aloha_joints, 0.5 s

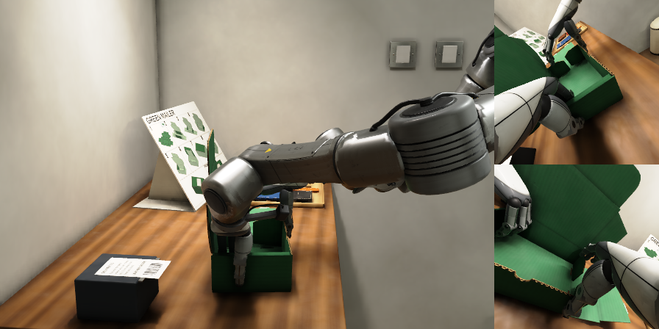R joints 32 17 -52 101 -8 -82 64, 643 -31 59, 20 0 -98, 98 -2 20, 104, tips 10 0 135, 25 128 125, 7 129 126, -11 129 121. L joints 58 48 -69 83 101 -48 -47, 675 177 30, 1 0 -100, -17 99 0, 6, tips 17 -41 132, 24 -63 134, 7 -64 134, -11 -70 130. Torso joints 779. Base. Camera 538 1118 463, 12 -97 -22, -99 -13 -1
[1.016, 0.838, -1.203, 1.454, 1.762, -0.846, -0.813, 0.06, 0.017, -0.041, 0.132, 0.024, -0.063, 0.134, 0.007, -0.064, 0.134, -0.011, -0.070, 0.130, 0.558, 0.289, -0.905, 1.757, -0.132, -1.433, 1.117, 1.00, 0.010, 0.000, 0.135, 0.025, 0.128, 0.125, 0.007, 0.129, 0.126, -0.011, 0.129, 0.121, 0.779, 0.000, 0.000, 0.000]

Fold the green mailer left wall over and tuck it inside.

[1.014, 0.833, -1.203, 1.447, 1.765, -0.848, -0.823, 0.20, 0.016, -0.032, 0.132, 0.024, -0.072, 0.134, 0.007, -0.073, 0.134, -0.011, -0.079, 0.130, 0.562, 0.286, -0.899, 1.749, -0.108, -1.439, 1.111, 0.94, 0.011, 0.005, 0.136, 0.025, 0.128, 0.125, 0.007, 0.122, 0.128, -0.011, 0.129, 0.121, 0.779, 0.000, 0.000, 0.000]
